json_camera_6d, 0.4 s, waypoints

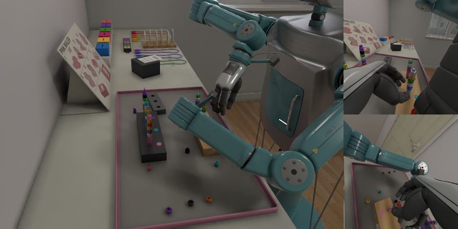R 161 -20 758, -3 84 54, -72 35 -60, 26, tips 15 26 124, 24 67 125, 6 68 125. L 91 9 851, 57 37 73, 58 45 -68, 27, tips 14 -26 125, 23 -68 126, 5 -68 125. Base. Camera 547, 3 -84 -54
{"right": {"position": [0.161, -0.020, 0.758], "rotation": [0.692, 0.404, -0.598, -0.721, 0.353, -0.596], "gripper": 0.026, "thumb": [0.015, 0.026, 0.124], "index": [0.024, 0.067, 0.125], "middle": [0.006, 0.068, 0.125]}, "left": {"position": [0.091, 0.009, 0.851], "rotation": [0.581, -0.813, -0.048, 0.578, 0.453, -0.678], "gripper": 0.027, "thumb": [0.014, -0.026, 0.125], "index": [0.023, -0.068, 0.126], "middle": [0.005, -0.068, 0.125]}, "base": [0.000, 0.000, 0.000]}

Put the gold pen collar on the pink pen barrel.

{"right": {"position": [0.192, 0.056, 0.753], "rotation": [0.822, 0.320, -0.472, -0.570, 0.429, -0.701], "gripper": 0.027, "thumb": [0.015, 0.026, 0.124], "index": [0.024, 0.068, 0.125], "middle": [0.006, 0.068, 0.125]}, "left": {"position": [0.082, -0.018, 0.788], "rotation": [0.622, -0.782, 0.046, 0.603, 0.441, -0.665], "gripper": 0.028, "thumb": [0.015, -0.026, 0.125], "index": [0.023, -0.068, 0.126], "middle": [0.006, -0.068, 0.125]}, "base": [0.000, 0.000, 0.000]}
